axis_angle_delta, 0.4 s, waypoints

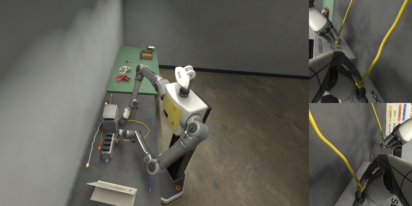R 378 -457 912, 59 -42 -69, 43 89 -18, 6, tips 17 36 122, 18 67 123, 7 49 67, -11 46 60. L 479 -228 912, 64 -11 -76, 36 91 18, 5, tips 17 -37 122, 19 -68 123, 7 -49 68, -11 -46 60. Base. Camera 642 624 2108, -39 -65 -65, -90 43 10

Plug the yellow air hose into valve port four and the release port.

right position: -0.8 0.4 2.5; gripper: 0.9; thumb: 0.0 -0.3 0.0; index: 0.0 0.2 0.0; middle: 0.0 0.0 0.0; ring: 0.0 0.0 0.0
left position: -1.0 0.7 3.1; rotation: -0.15 -0.26 0.95 0.8; gripper: 0.9; thumb: -0.1 0.4 0.0; index: -0.1 -0.4 -0.1; middle: 0.0 0.1 0.2; ring: 0.0 0.0 0.2
base: 0.0 0.0 0.0
